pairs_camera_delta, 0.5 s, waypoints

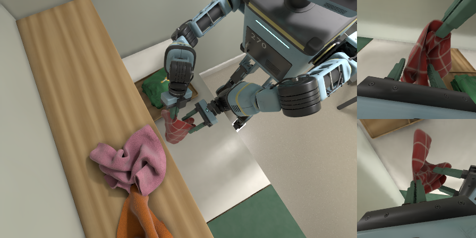R -20 -16 820, -12 69 71, 82 -34 46, 3. L 42 26 884, -82 54 20, -43 -81 41, 57. Base. Camera 1044, 0 -35 -94

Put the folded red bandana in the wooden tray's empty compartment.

R: position x=+0 y=+0 z=+0 rotation rx=+0.0 ry=+0.0 rz=-0.2 grip=-2 | L: position x=+0 y=+0 z=+0 grip=-12 | base forward=+0 left=+0 turn_left=+0.0
